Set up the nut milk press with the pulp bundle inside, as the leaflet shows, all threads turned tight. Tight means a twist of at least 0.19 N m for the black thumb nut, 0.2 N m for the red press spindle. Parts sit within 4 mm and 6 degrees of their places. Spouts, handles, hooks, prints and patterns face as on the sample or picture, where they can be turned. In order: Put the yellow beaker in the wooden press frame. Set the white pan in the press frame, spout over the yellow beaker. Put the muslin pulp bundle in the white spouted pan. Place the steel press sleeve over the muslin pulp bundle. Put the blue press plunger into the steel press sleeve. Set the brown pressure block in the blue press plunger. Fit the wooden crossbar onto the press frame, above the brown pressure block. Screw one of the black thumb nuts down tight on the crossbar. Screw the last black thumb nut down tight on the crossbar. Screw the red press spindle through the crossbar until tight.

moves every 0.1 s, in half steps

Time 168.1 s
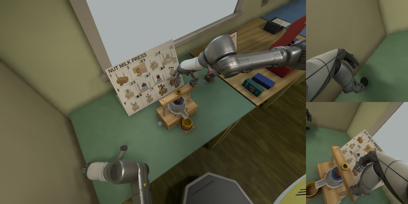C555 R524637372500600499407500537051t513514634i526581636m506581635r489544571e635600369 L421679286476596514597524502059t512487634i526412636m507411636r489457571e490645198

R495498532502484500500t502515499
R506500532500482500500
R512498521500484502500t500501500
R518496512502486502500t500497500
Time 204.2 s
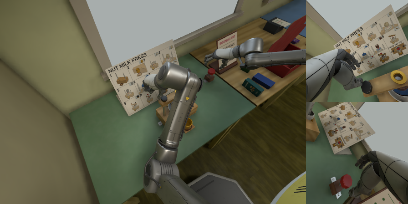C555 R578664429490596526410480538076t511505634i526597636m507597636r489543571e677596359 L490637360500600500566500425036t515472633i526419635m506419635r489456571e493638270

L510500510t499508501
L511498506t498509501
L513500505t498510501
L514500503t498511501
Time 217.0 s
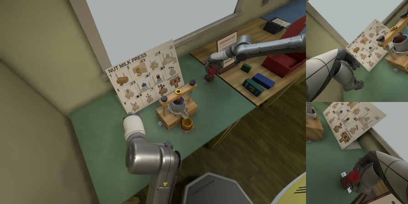C555 R578675429500600500409500541039t513519634i526574635m507574635r489545561e663587369 L469638316483595526529530409044t514479634i526419635m507419636r489457571e481642205

Rt501525495i498487497m499489496
R502488498t502526494i498486496m499488495
R500468498t501525494
R499440496t501525494m500488496e509464508
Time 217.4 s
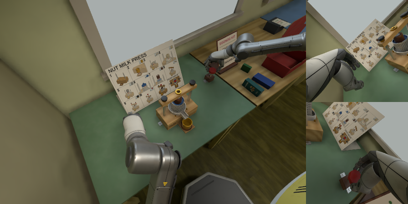C555 R578671429500600500409500541039t513519634i526574635m506574635r489547560e664585369 L469638316483595526529530409044t514479634i526419635m507419636r489457571e481643205

R495418493t501525494e512450509
R480412479500496500500t501523495i498488496m500490496
R454424458500494500500t501525494i498486496m500488496
R434436443500492500500t501525494
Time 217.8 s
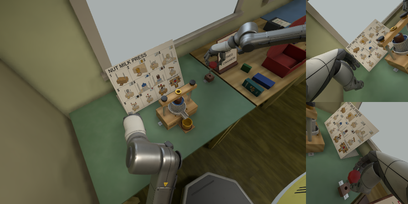C555 R572655424500600500408500538039t513519634i527574635m506574635r489547560e667576370 L469638316483595526529530409044t514479634i526419635m507419636r489457571e481642205

R425442437500490500500t501525494
R425444437500490500500t501526495
R426446435498490500500t501525495 L500498498
R428444436498490500500t501526495
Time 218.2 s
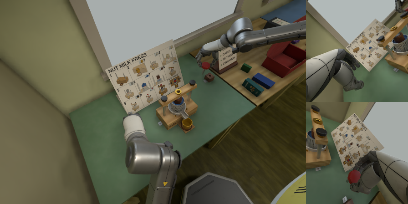C555 R557644411500600500405500532039t513519634i527574635m507574635r489547560e662574372 L469638316483595526529530409044t514479634i526419635m507419636r489457571e481642205

R428442436500490500500t501526494e456484515
R428442436500490500500t501526494e454480515
R430444434500492502500t501526494e452480514
R433446433500492502500t501526494e452484512
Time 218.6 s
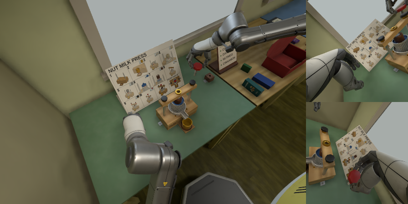C555 R542633398500600500403500525039t513519634i527574635m507574635r489547560e654570375 L469638316483595526529530409044t514479634i526419635m507419636r489457571e481642205

R433446431500490500500t501526494
R434446427500490500500t501526494
R436448425498490500500t501526494
R440450424498490502500t501526494
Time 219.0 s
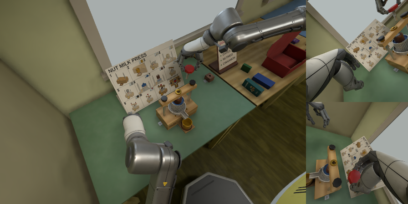C555 R527622383500600500402500518039t513519634i527574635m507574635r489547560e643567377 L469638316483595526529530409044t514479634i526419635m507419636r489457571e481643205

R441454420500490502500t501526494
R448466419500494500500t501526494
R455476423500496500500t501526494
R470494440t501526494
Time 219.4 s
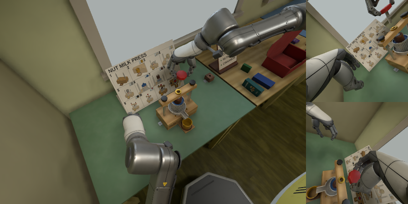C555 R517616367500600500401500514039t513519634i527574635m507574635r489547560e631566378 L469638316483595526529530409044t514479634i526419635m507419636r489457571e481642205

R485516464t501526494
R497524483t501526494
R501516494t501526494e494508499
Rt501526494
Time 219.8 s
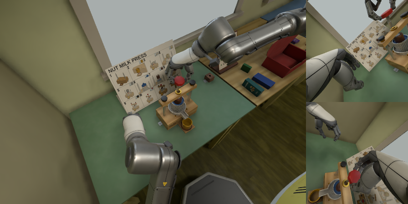C555 R515620364500600500401500514039t513519634i527574635m507574635r489547560e628569377 L469638316483595526529530409044t514479634i526419635m507419636r489457571e481642205

Rt501526494
R502498498t501526494
Rt501526494
Rt501526494
Rt501526494i497487497
Rt501526494
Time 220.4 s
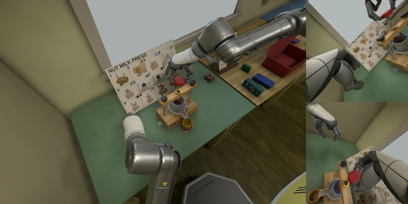C555 R515621364500600500401500514039t513519634i526574635m507574635r489547560e628569377 L469638316483595526529530409044t514479634i526419635m507419636r489457571e481642205

R504496499t501526494
Rt501526494
Rt501526494i498486496
Rt501526494
Rt501526494
Rt501526494
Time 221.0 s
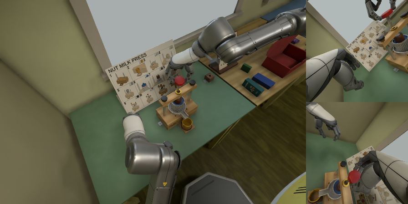C555 R515620364500600500401500514039t513519634i526574636m506574635r489547560e628569377 L469638316483595526529530409044t514479634i526419635m507419636r489457571e481642205

R502498500495500493500t501526494
R500500502492500488500t501526494
R500500502494500491500t501526494
R502502500t500526494
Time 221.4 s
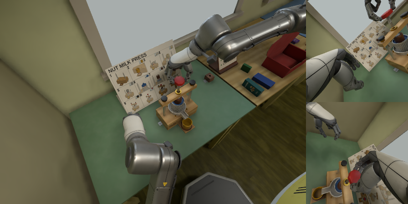C555 R515621364506600496401506514039t513519634i526574636m506574635r489547560e625566378 L469638316483595526529530409044t514479634i526419635m507419636r489457571e481642205

Rt500526494
Rt500526494
Rt500526494
Rt500526494
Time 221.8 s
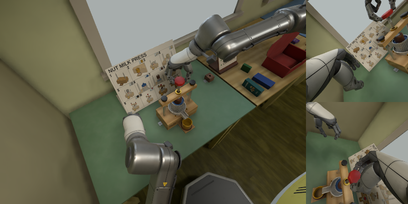C555 R515621364506600496401506514039t513519634i526574636m506574635r489547560e625566378 L469638316483595526529530409044t514479634i526419635m507419636r489457571e481642205

Rt500526494
R502502498t500526494
R502506498t500526494
R502510498t500526494
R502510498t500526494
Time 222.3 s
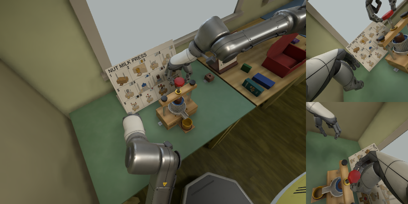C555 R515623364506600496401506514039t513519634i526574636m506574635r489547560e625567377 L469638316483595526529530409044t514479634i526419635m507419636r489457571e481642205

R502510498t500526494
R502510498t500526494
R502510498t500526494
R502508498t500526494
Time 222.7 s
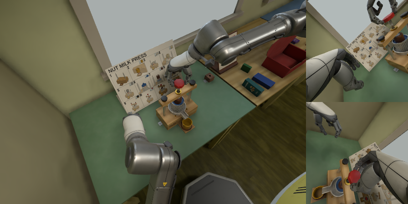C555 R515626364506600496401506514039t513519634i526574636m506574635r489547560e625569377 L469638316483595526529530409044t514479634i526419635m507419636r489457571e481642205

R504508499t500526494
R504508499t500526494
R502508498t500526494
R502508498t499526494
